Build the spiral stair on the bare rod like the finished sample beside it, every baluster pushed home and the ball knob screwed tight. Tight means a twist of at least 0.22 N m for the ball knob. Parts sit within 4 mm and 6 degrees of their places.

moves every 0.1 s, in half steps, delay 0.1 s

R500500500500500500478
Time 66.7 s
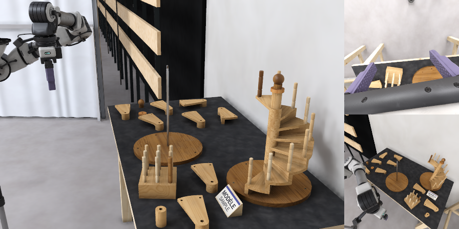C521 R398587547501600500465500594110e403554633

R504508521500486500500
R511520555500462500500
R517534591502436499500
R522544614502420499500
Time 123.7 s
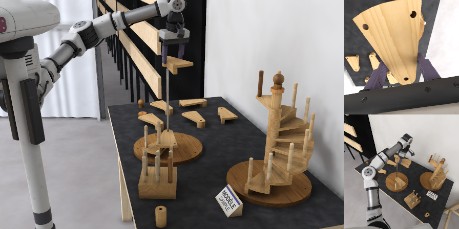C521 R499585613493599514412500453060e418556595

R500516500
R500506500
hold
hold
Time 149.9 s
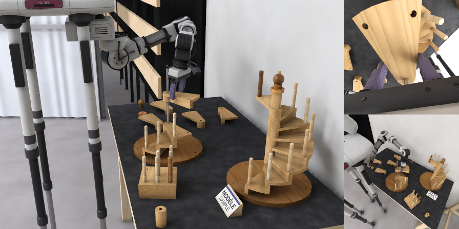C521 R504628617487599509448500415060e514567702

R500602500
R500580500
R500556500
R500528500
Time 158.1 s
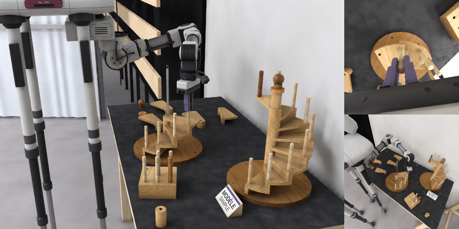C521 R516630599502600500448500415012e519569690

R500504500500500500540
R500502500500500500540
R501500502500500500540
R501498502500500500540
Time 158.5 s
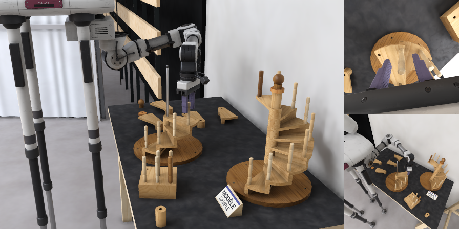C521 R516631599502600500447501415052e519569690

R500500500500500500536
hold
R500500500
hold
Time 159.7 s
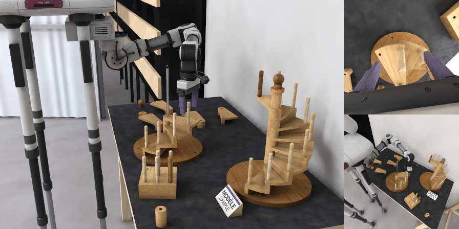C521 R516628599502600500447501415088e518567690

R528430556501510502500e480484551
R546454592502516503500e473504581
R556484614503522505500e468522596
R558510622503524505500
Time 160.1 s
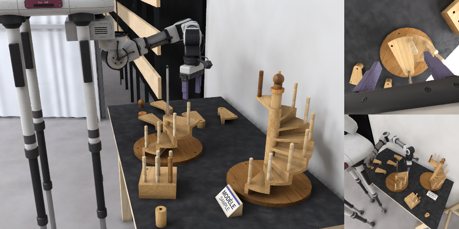C521 R522616612500600500441501419088e513566704

R558526622505524504500
R559538619505524504500
R558546617504524502500
R558552617504524502500
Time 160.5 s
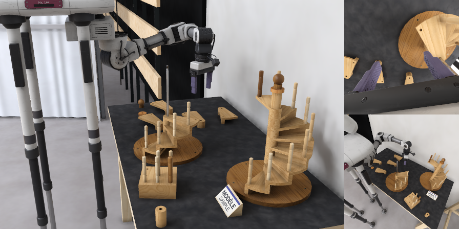C521 R534621636497600503428500431088e505574721

R555558617504524502500
R556560614505524504500
R555560612506524501500
R555560612506524501500
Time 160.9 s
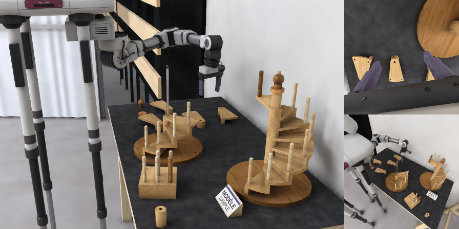C521 R545633659496600506418500443088e497581732

R555560612506524501500
R556562611504524502500
R556562611506526501500
R556562611506524501500e485532514
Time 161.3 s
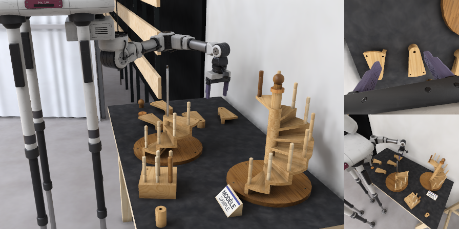C521 R556645682495599510409500458088e492587737

R556560611506524501500
R555562609504524500500
R553564606504524500500
R542568585504518500500
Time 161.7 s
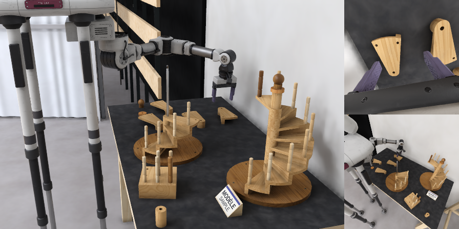C521 R567657704496599513404500474088e490593738

R528570551504512500500
R513556518
R504528502
R502506499
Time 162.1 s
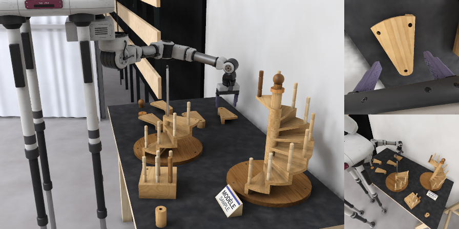C521 R572670714497599516402500481088e491597737

hold
hold
R497520518
R494540535
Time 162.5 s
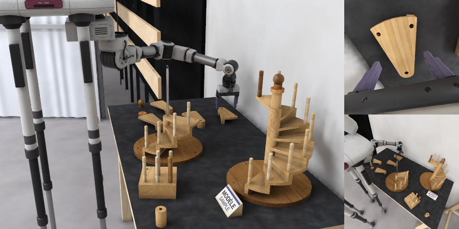C521 R572670714497599516402501481088e491598738

R494552535
R496546517
R499528506
R499512503
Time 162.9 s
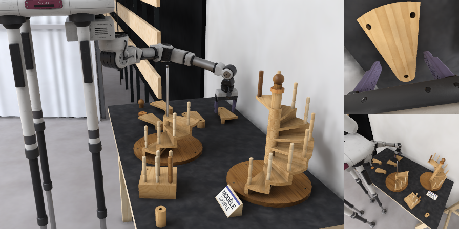C521 R571679719497599516402500481088e489602738

hold
hold
hold
R499498498500500500460
R499498498500500500460
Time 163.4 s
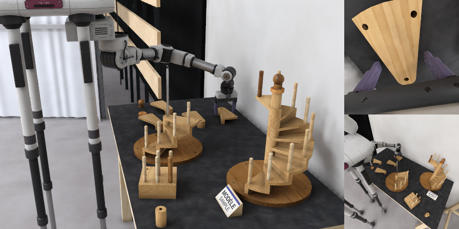C521 R571680720497599516402501481088e489602738

R500500500500500500460
hold
hold
R500500500500500500460
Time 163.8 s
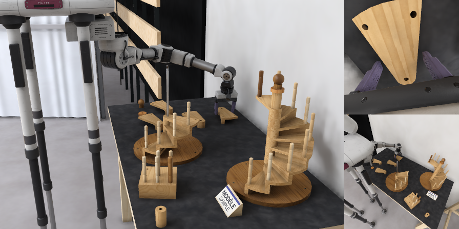C521 R571680720497599516402501481070e489602738

R500500500500500500460
R500500500500500500490
R499480498500498500490
R497446495500498500490
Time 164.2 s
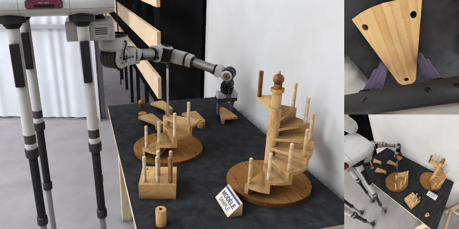C521 R571679719497599516402500480060e489602738

R487414480500492500500
R470400457500482500500
R456402433498472501500e487458513
R446406423498468501500e486464509
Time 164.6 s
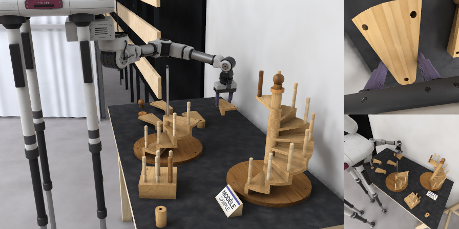C521 R566661712496599515405501470060e487592741

R444408419498466501500
R444406419500466500500
R445410417501466502500
R446408418499466503500e505440490
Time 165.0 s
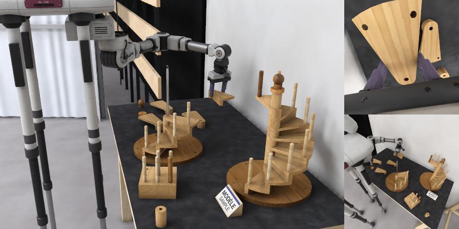C521 R554643696493599514414501449060e486584741

R446408418498464501500e505418482
R444406419498464501500
R445408417500464500500
R445408417498466501500
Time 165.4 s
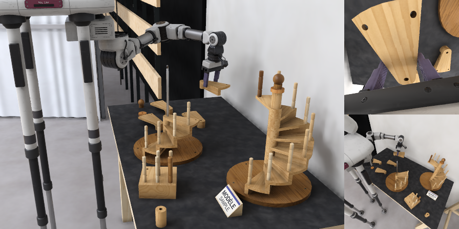C521 R543625680490599512429501430060e487570738

R445408417498466501500
R445408417498466501500
R444408415500466500500e513444464
R444410415500466500500e514452463
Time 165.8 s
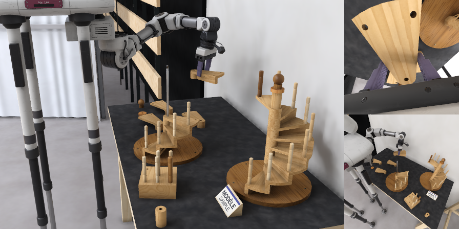C521 R532607663488599509447501415060e488558732

R444412412498464501500
R443416410498464501500
R441420407498464501500e520456449
R437426405498466501500e535482447
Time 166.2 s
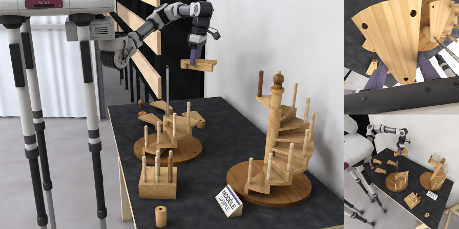C521 R521590646487599505469501405059e491548723

R435434401499466503500e548498441
R435444401498466501500e545492433
R443464413500472500490e541494441
R458492437500480500500e533504458
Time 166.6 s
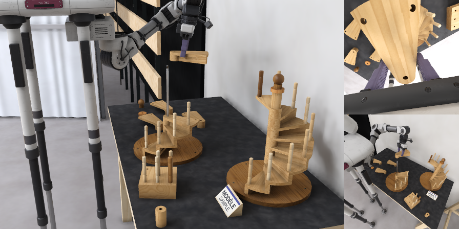C521 R508579627486599502491500400058e499546711

R475512464498488501500e526518477
R490514485498494501500e520526490
R498506497e514522496
hold
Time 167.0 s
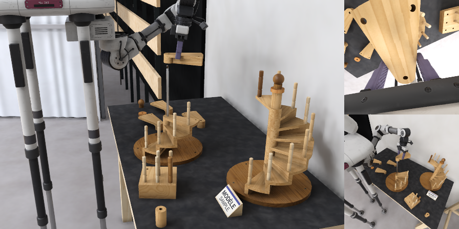C521 R505581622485599500496500400058e504550708

hold
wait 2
R494502499500500496500
R490504499500498493500
R491506501
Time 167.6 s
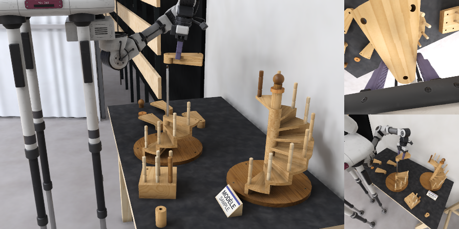C521 R504582622487599500496500400058e503550708

R496510500
R500518500
R500524500
R500526500
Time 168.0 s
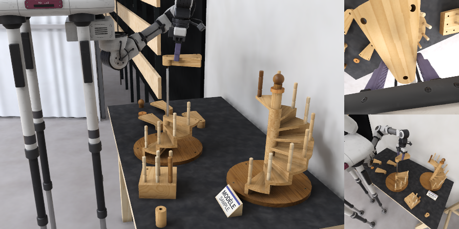C521 R504585622488599500497500400058e504551709

R500526500
R500516500
hold
hold
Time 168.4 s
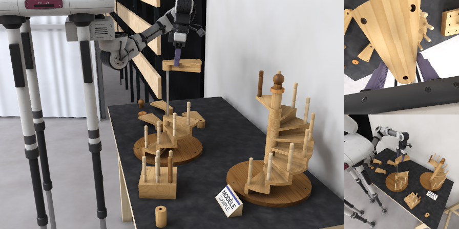C521 R504589622488599500497500400058e504552709

R500528500
R500560500
R500588500
R500598500e516546511
